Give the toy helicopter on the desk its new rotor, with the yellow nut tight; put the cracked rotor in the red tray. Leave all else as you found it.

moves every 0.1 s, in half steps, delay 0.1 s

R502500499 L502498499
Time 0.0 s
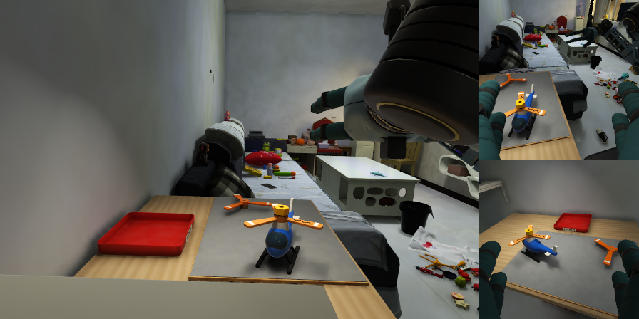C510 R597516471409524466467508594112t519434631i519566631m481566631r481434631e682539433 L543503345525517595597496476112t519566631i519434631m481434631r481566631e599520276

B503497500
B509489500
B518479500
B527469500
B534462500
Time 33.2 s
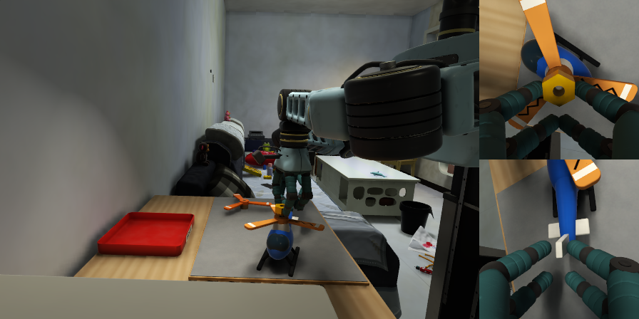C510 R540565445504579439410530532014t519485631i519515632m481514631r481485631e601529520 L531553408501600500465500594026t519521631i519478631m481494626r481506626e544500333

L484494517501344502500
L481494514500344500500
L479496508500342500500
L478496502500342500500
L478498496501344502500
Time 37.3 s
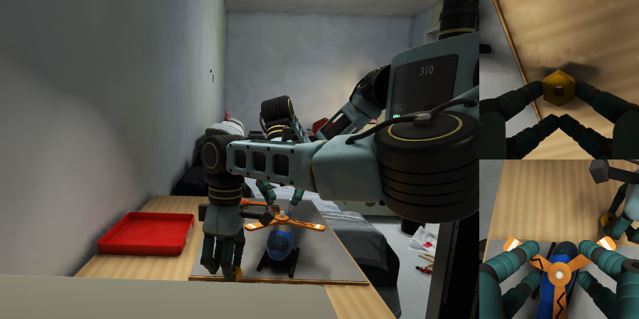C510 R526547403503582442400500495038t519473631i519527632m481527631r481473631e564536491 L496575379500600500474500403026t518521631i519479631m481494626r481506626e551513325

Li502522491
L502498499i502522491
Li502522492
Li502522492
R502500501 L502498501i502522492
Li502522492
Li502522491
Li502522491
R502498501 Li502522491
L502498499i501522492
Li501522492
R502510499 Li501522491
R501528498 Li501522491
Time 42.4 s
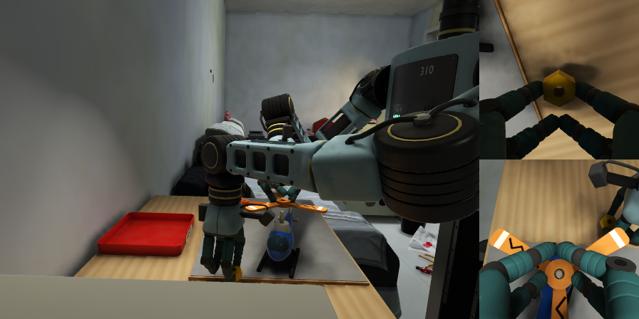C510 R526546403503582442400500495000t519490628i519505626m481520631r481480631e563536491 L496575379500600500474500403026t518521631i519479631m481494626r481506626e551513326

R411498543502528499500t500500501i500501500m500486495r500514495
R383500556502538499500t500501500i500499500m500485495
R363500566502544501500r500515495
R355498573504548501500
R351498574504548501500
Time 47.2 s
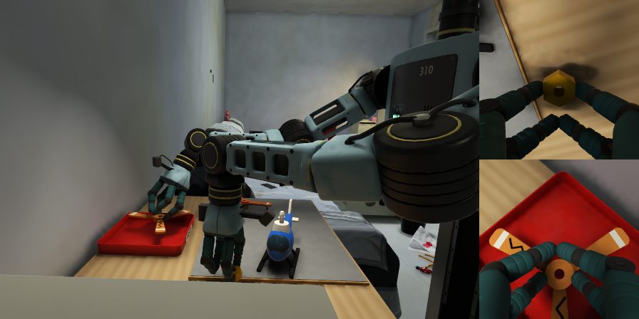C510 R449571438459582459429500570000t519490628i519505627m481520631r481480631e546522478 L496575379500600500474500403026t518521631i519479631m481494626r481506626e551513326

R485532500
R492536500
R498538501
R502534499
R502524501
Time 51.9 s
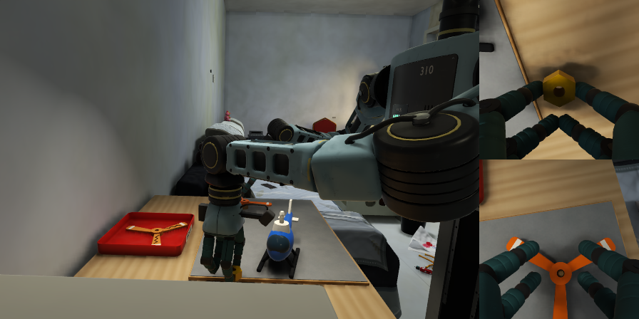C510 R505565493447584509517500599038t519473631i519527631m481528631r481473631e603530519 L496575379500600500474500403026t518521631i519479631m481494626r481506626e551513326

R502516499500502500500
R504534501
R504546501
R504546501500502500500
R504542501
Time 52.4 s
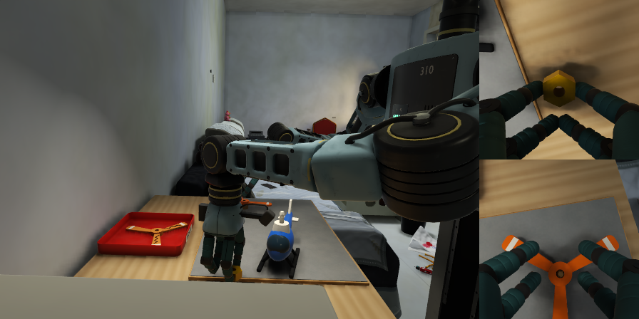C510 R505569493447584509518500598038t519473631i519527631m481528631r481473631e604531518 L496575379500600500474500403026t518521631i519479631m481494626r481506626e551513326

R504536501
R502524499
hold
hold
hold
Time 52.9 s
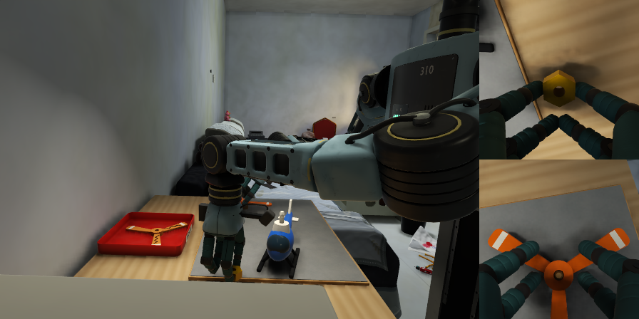C510 R505576494447584510518500598038t519473631i519527631m481528631r481473631e606533516 L496575379500600500474500403026t518521631i519479631m481494626r481506626e551513326

Lt501488496i499522491
Li499522491
Li499522491
hold
hold
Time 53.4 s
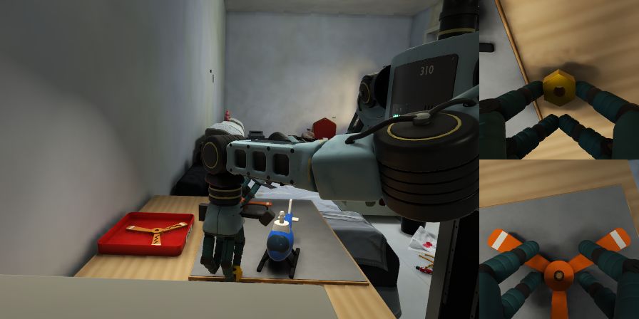C510 R505576493447584510518500598038t519473631i519527631m481528631r481473631e606533516 L496575379500600500474500403026t519521631i519479631m481494626r481506626e551513326

R499498498
hold
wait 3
R504502499t500511500i500488500m500489500r500511500
R504502501
Rt500510500m500489500r500511500
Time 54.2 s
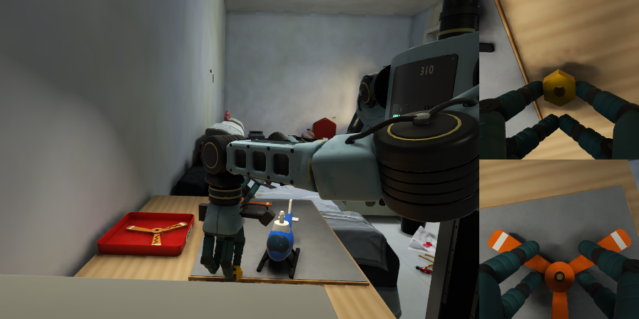C510 R505576493447584510518500598034t519475631i519525631m481526631r481474631e605533516 L496575379500600500474500403026t519521631i519479631m481494626r481506626e551513326

Rt500501500i500497499m500496499r500504499
R502500499t500502498i500495497m500492497r500509497
Rt500505497i500490495m500486494r500515494
hold
Rm500486495
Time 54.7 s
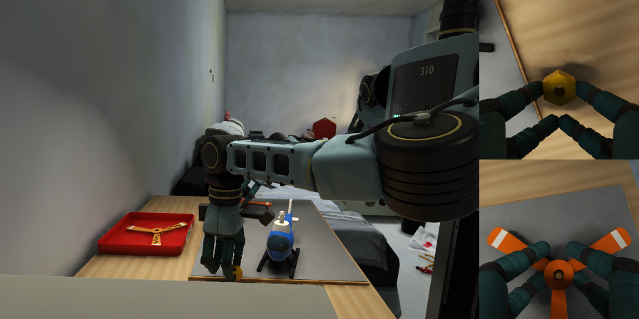C510 R505576494447584510518500598012t519485629i519513629m481521631r481479631e606533516 L496575379500600500474500403026t519521631i519479631m481494626r481506626e551513326

hold
Ri500499500
hold
hold
R502488499
R502476499
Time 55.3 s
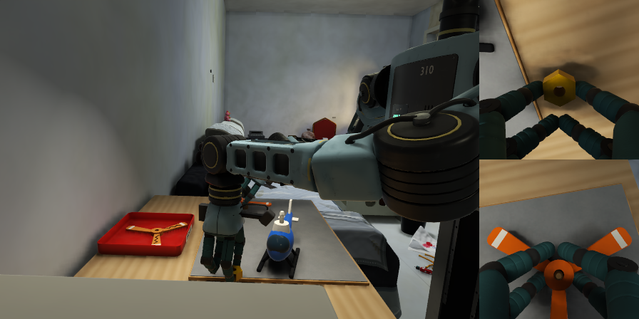C510 R505576494447584510518500598002t519489628i519506627m481521631r481480631e606533516 L496575379500600500474500403026t519521631i519479631m481494626r481506626e551513326

R502464499e491490511
R502458499e489488512
R502456499e489488512
R501458498e488490510
R501468498
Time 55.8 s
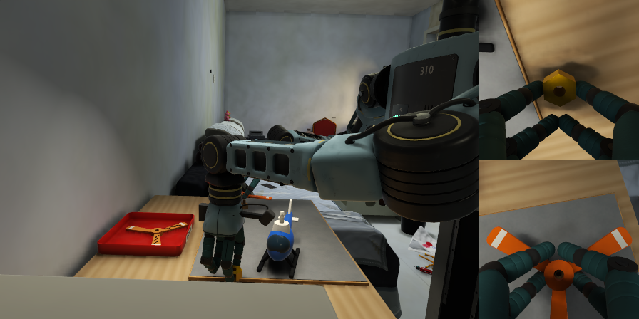C510 R505569494447584510518500598002t519489628i519506627m481521631r481480631e605531518 L496575379500600500474500403026t519521631i519479631m481494626r481506626e551513326

hold
hold
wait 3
Li501522491
Lt499488496i501522491
R505490490500496500500t500497501i500504502m500490497r500510497 Li501522491
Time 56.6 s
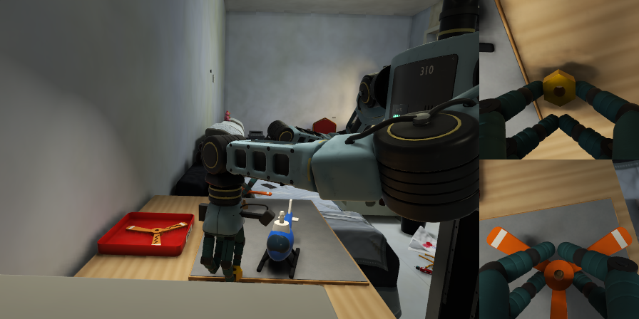C510 R505566493447584510518500598002t519489628i519506627m481521631r481480631e604531519 L496575379500600500474500403026t519521631i519479631m481494626r481506626e551513326

R508474472501488498500t500499500i500501500m500487495r500513495 Li502522491
R513452446502476493500 Li502522491
R518428420503462491500t500501499i500498499m500486495r500514495 Li502522491
R523412397503452489500 Li502522491
R527406381503444489500t500501500 Li502522491
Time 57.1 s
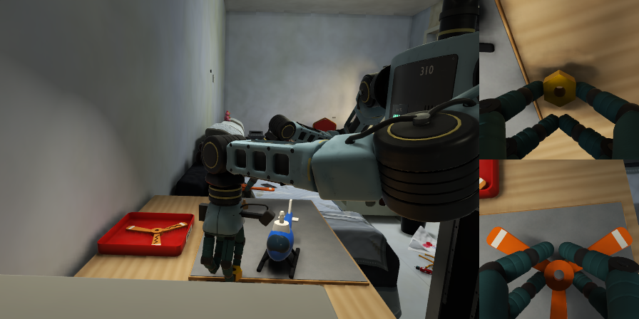C510 R507560487448585505508499600004t519488628i519507627m481521631r481480631e601529520 L496575379500600500474500403026t518521631i519479631m481494626r481506626e551513326

R530412370501438489500 Li501522491
R531428359500432492500 Li501522491
R532448350496428495500e419506472 Li501522491
R535468345496424499500e428514461 Li501522491
R536482341494422502500e434520453 Li501522491
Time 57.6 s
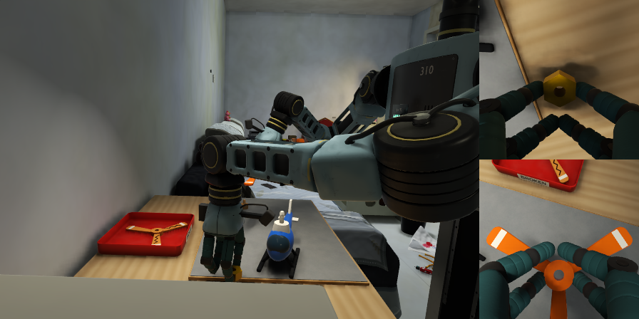C510 R512545461456589486467498594002t519489628i519506627m481521631r481480631e586529517 L496575379500600500474500403026t518521631i519479631m481494626r481506626e551513326

R535492339493422504500 Li501522491
R535496337491422505500 Li501522491
R535498337491422505500 Li501522491
R535498337491422505500 Li501522491
R535498344491424505500 Li501522491
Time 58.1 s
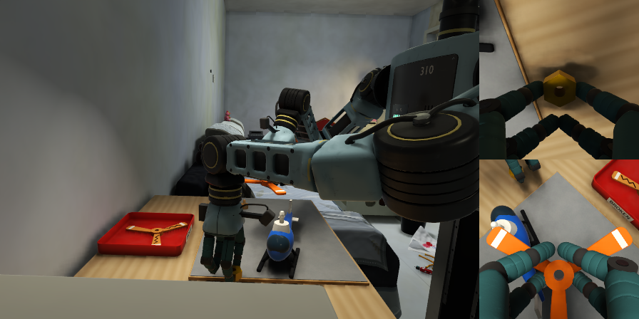C510 R520543429468587463424500566002t519489628i519506627m481521631r481480631e573533506 L496575379500600500474500403026t518521631i519479631m481494626r481506626e551513326

R530504364493434504500 Li501522491
R522518399495452504500 Li501522491
R515524439497470503500 Li501522491
R510520470496484501500
hold
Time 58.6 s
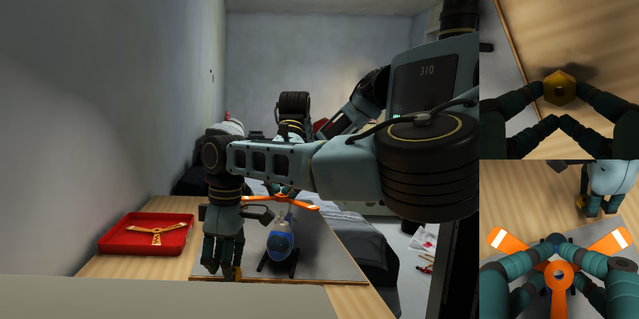C510 R525545405484585450405500531002t519489628i519506627m481521631r481480631e564536492 L496575379500600500474500403026t518521631i519479631m481494626r481506626e551513326

R503504495
hold
hold
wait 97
R502508499502500499500
R502516499504500499500
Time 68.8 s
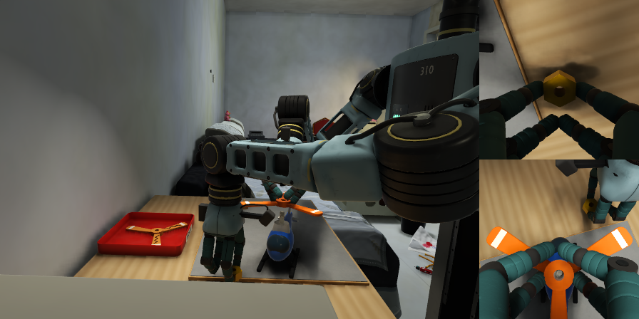C510 R526547403485584448404500527002t519489628i519506627m481521631r481480631e565536492 L496575379500600500474500403026t518521631i519479631m481494626r481506626e551513326

R502520499
R502522499
R502522501
R502524501
R502526499
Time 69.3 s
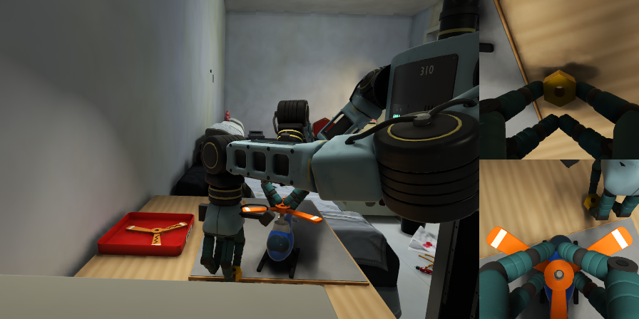C510 R526550403486585449404500527002t519489628i519506627m481521631r481480631e566537492 L496575379500600500474500403026t518521631i519479631m481494626r481506626e551513326

R502528499
R502522499
hold
hold
hold
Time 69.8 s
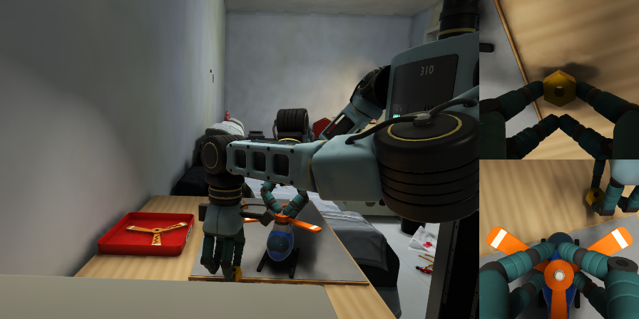C510 R526555403486585449404500527002t519489628i519506627m481521631r481480631e568538493 L496575379500600500474500403026t518521631i519479631m481494626r481506626e551513326

hold
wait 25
Rt500498500i500502500m500488496r500512496 L502474499
R502500501t500490502i500512503m500497499r500502499 L502448501
Rt500479503i500525504m500511500r500489500 L511418509
R502496501t500476502i500529504m500517500r500483500 L523400520
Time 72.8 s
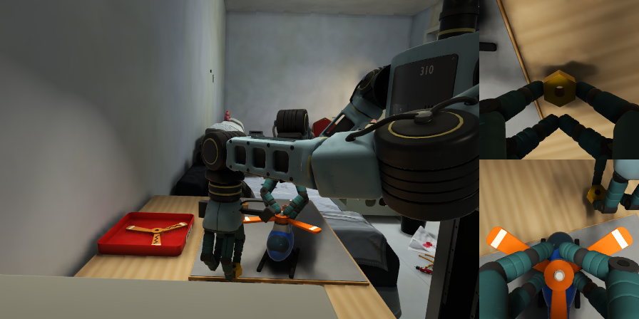C510 R526555403486585449404500527007t519486628i519509627m481521631r481479631e568538493 L496572379500600500474500403026t518521631i519479631m481494626r481506626e550512325

R503476503t500483501m500517500r500483500 L538386537
R505454511499500498500m500511500r500489500 L553384553
R518452545495502491500m500505500r500495500 L572402572
R533464584491504484500m500501500r500499500 L587428587t501487496i499522491
R547482622487506477500 L595458595i499522491
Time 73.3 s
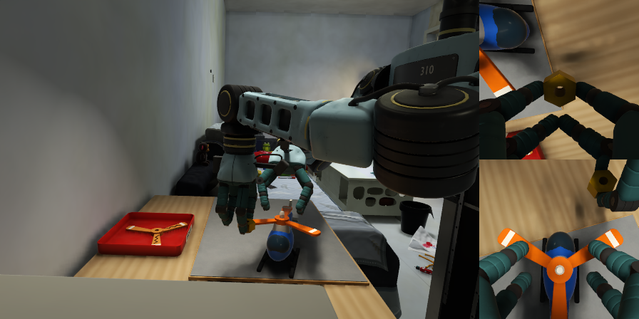C510 R526550405487585449404502528058t519463631i519537631m481538631r481462631e567537494 L503552386499600500474500403026t518521631i519479631m481494626r481506626e548505325

R555494642486508473500 L595478595i499522491
R558510645486506473500 L583492582i499522491
R556522638488506472500 L565498562
R546528613491504476500 L540500536
R536526585492504481500 L522500516
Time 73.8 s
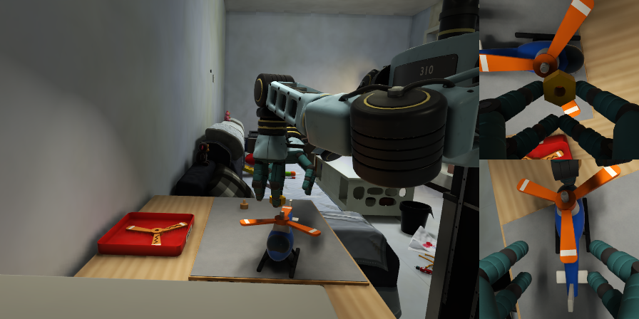C510 R536550431498581441407521531059t519462631i519537631m481538631r481462631e586530516 L519546404500600499474499403026t519521631i519479631m481494626r481506626e545506333

R522520552
hold
hold
hold
hold
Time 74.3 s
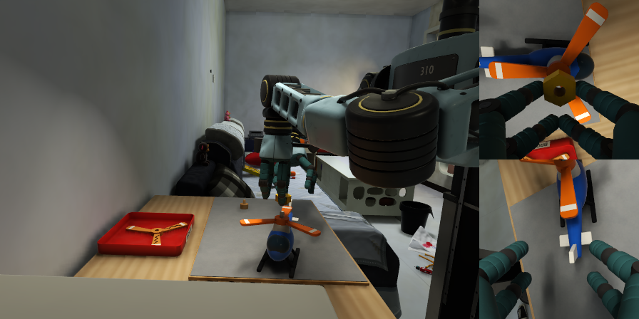C510 R540553442504579438410529532059t519462631i519538631m481538631r481462631e596524524 L522547406500600500474500403026t519521631i519479631m481494626r481506626e545507335

hold
hold
hold
R504500499 L501500498
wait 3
R500510500500498500500t500506500i500494500m500494500r500506500 L502508499
R500522500t500512500i500488500m500488500r500512500 L502518499501500502500
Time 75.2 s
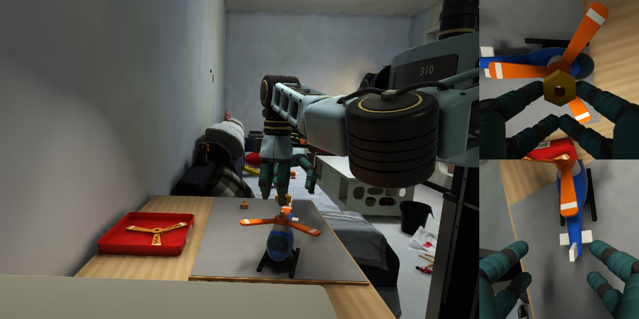C510 R540554443504579439410529532059t519462631i519537631m481538631r481462631e597524524 L522547406500600500474500403026t519521631i519479631m481494626r481506626e545507335

R498534501500496500500t500512500i500488500m500488500r500512500 L502524501
R496542501500496500500t500512500i500488500m500488500r500512500 L502526499
R496542501500496500500t500512500i500488500m500488500r500512500 L504524499
R496538501500496500500t500510500i500489500m500488500r500512500 L501524498
R498530501t500502499i500495499m500496499r500504499
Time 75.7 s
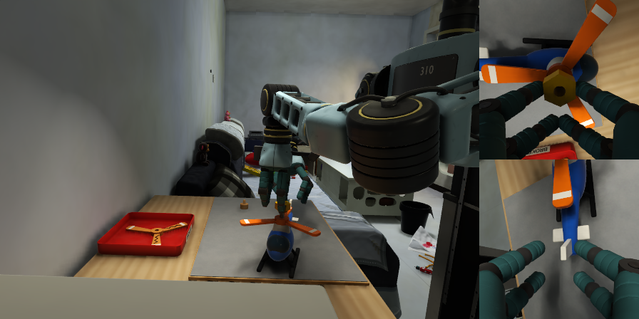C510 R539561443506579438409530530024t519481631i519521631m481521631r481479631e597525523 L522552407499600500474500403026t519521631i519479631m481494626r481506626e546509335

R498522501t500506498i500490497m500491497r500509497 L502510499500504500500
Rt500501500i500498500m500498500r500502500 L505504503500528500500
R502506499t500505499i500493498m500494498r500507498 L508500506500556500500
Rt500506498i500491497m500491497r500510497 L511500509500590500500
Rt500500501i500499500m500500501r500500501 L516500512500618500500
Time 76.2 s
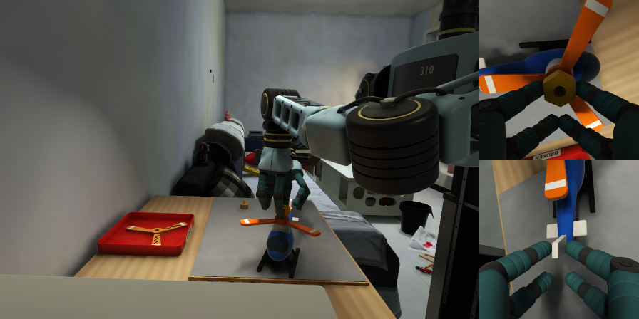C510 R539565443506579438409530529010t519487630i519512630m481513629r481487630e597526522 L522553407499600500457500410026t519521631i519479631m481494626r481506626e546509335

Rt500502500i500496500m500497500r500503500 L518500511501634502500
Rt500503499i500495498m500496499r500503499 L521500508500642500500
Rt500504499i500496499m500495499 L524500503500644500500
Rt500502500i500498500m500499500r500501500 L525500499500646500500
Rt500501500i500500501m500502501r500498501 L523500493500646500500i501522491
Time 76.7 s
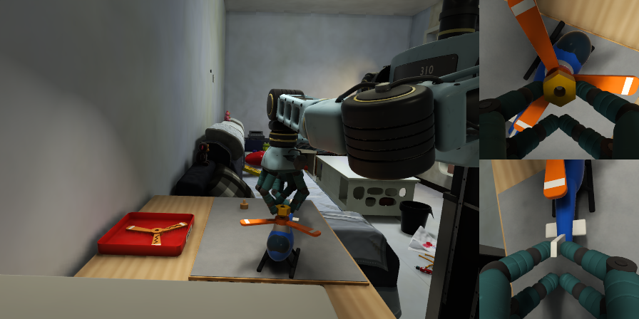C510 R539565444506579438409530529004t519489630i519509629m481507628r481493628e597526522 L526553410499600500402499479026t519521631i519479631m481494626r481506626e544505335

Rt500500501i500501500m500504501r500497501 L522500489502646499500t499487496i501522491
Rm500503501r500498501 L521500485500646500500i502522491
Ri500501500m500503501r500498501 L518500482500646500500i502522491
L515500481500646500500i502522491
Rm500501501r500498501 L511500480500646500500i502522491
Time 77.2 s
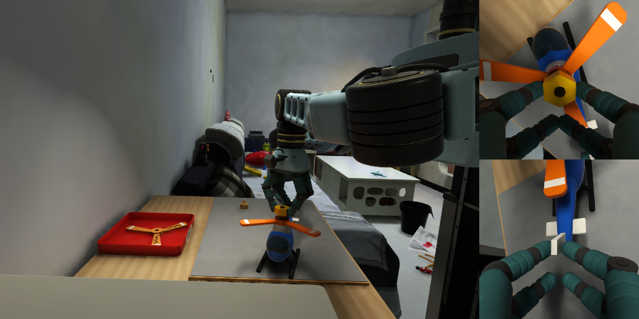C510 R539565443506579438409530529006t519488631i519510630m481511630r481490630e597526522 L529553408500600501430499571026t518521631i519479631m481494626r481506626e544501333

Ri500500501m500501501 L506500477500646500500i502522491
Rt500498500i500503501m500502501r500497501 L503500476500646500500i502522491
L499500477499646498500i502522491
L496500478499646498500i502522491
Rt500499500i500503501m500502501r500498501 L490500480500646500500i502522491
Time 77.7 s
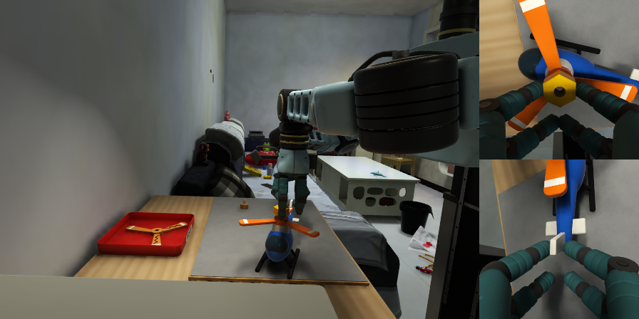C510 R539565443506579438409530529010t519486631i519512631m481513631r481487631e597526522 L530554403501600500522500598026t518521631i519479631m481494626r481506626e544498329

Rt500499500i500502500m500502500 L487500483500648500500i502522491
L483500486500648500500i502522491
Rr500499500 L482500489500646500500i502522491
L479500494500646500500i502522491
L480500497500646500500i502522491
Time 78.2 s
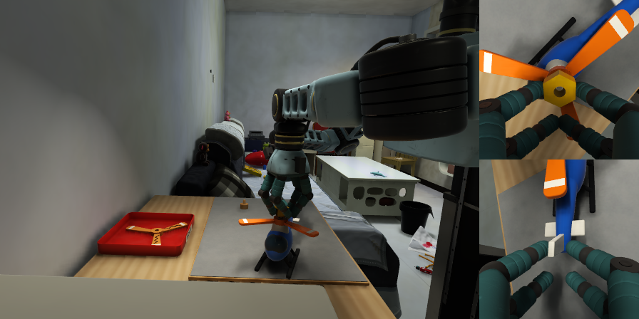C510 R539565443506579438409530529014t519485631i519515631m481515631r481486631e597526522 L527554401501600500594500534026t518521631i519479631m481494626r481506626e545495327

L482500501500646500500i502522491
L483500507500646500500i501522491
L484500511500646500500i501522491
L487500512500640500500i501522491
L493500511500602500500i501522491
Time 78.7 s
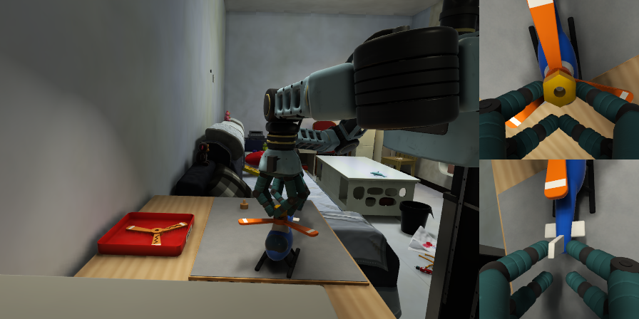C510 R539565444506579439409530529014t519485631i519515631m481515631r481485631e597526522 L523554402500600499579499439026t518521631i519479631m481494626r481506626e544492328

L497500505500560500500i501522491
Li501522491
Li501522491
Li501522491
Li501522491
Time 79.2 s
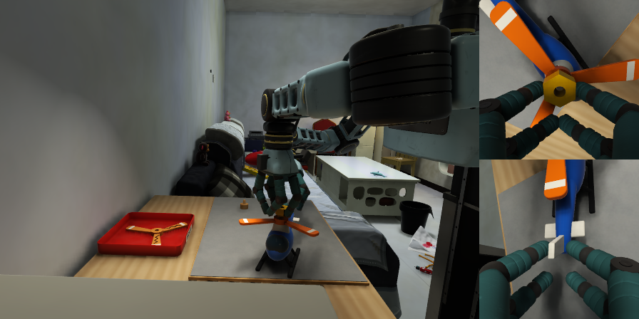C510 R539565444506579438409530529014t519485631i519515631m481515631r481485631e597526522 L522554403500600499553499415026t518521631i519479631m481494626r481506626e543491330

L501498498t500490498i501517494m500503499
L501498498501504502500t500497499i500506498m500501499r500499499
L501498498501506502500t500501500i500499500m500499500r500501500
Lt500503500i500497500m500497500r500503500
L501498496500504500500t500505500i500495500m500495501r500505501
Lt500509500i500491500m500484503r500516503
L501498496500496500500t500505500m500483504r500518504
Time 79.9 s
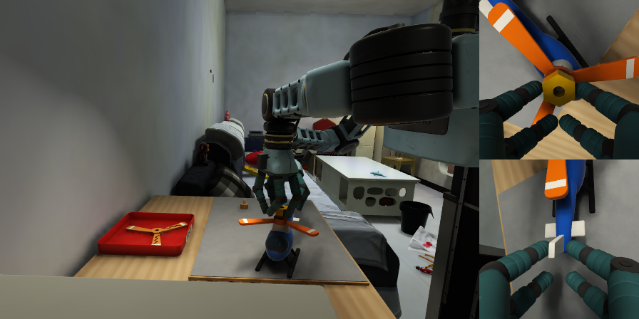C510 R539565444506579438409530529014t519485631i519515631m481515631r481485631e597526522 L522554403499600499551500414033t518524631i519476631m481491627r481509627e543491330

L505500494500472500500i500497500m500485503r500516503
L508500491500442500500m500490502r500510502
L513500488500404500500
L519498486500376500500r500503501
L523498487500358500500
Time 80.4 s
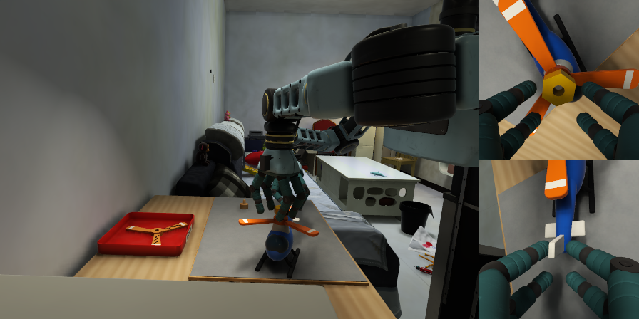C510 R539565444506579438409530529014t519485631i519515631m481515631r481485631e597526522 L523554402500600499571499429044t518530631i519470631m481472631r481527631e543492329

L526498490500350500500m500499500
L526500496500346500500r500501500
L525500501500344500500
L525500505500344500500
L524500510500344500500
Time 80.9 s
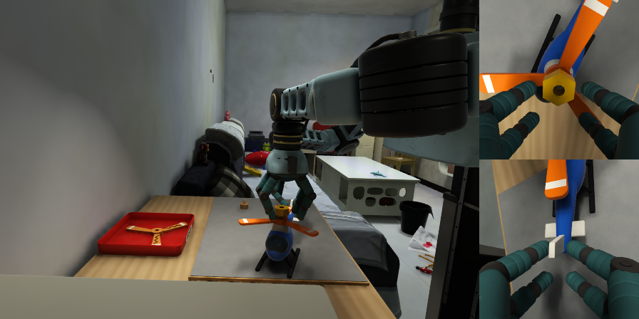C510 R539565444506579438409530529014t519485631i519515631m481515631r481485631e597526522 L527553400501600499598499522043t518530631i519470631m481471631r481529631e544494327

L522498516500346500500
L516498520500346500500
L511500522500346500500
L507500523500344500500
L502500522500344500500
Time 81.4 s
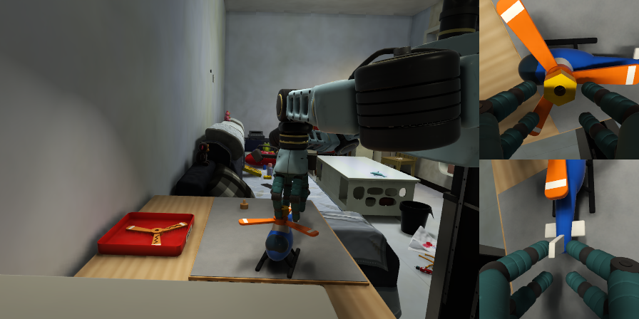C510 R539565444506579439409530529014t519485631i519515631m481515631r481485631e597526522 L530553404501600500528499596043t518530631i519470631m481471631r481530631e544497328

L498500521500344500500
L492498521500346500500
L487498519500346500500
L484500515500346500500
L480500510498346501500
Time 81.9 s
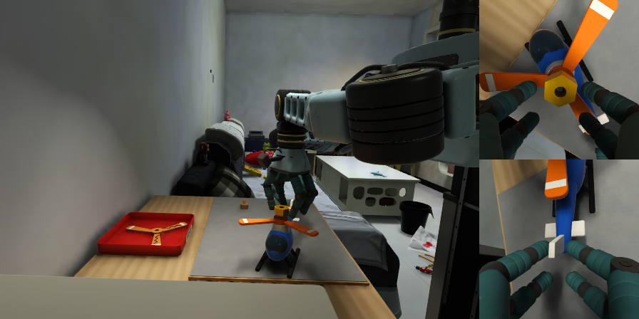C510 R539565444506579439409530529014t519485631i519515631m481515631r481485631e597526522 L529553408501600501430500571043t518530631i519470631m481471631r481530631e544501333

L478500504498344501500
L477500501500344500500
L477498494501344502500
L478500490501346502500
L481498485501346502500
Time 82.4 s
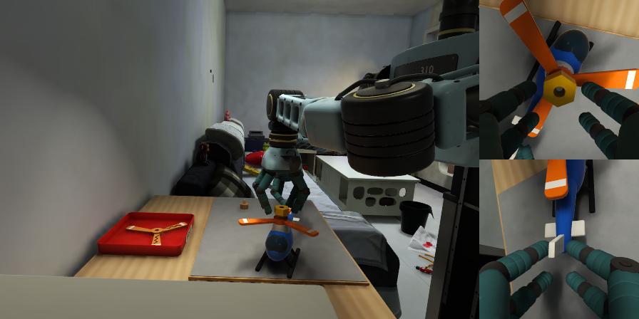C510 R539565444506579438409530529014t519485631i519515631m481515631r481485631e597526522 L525554410500600501404500473043t518530631i519470631m481471631r481530631e544505335

L484500482500354500500
L489500484500392500500
L495500489500438500500
hold
hold
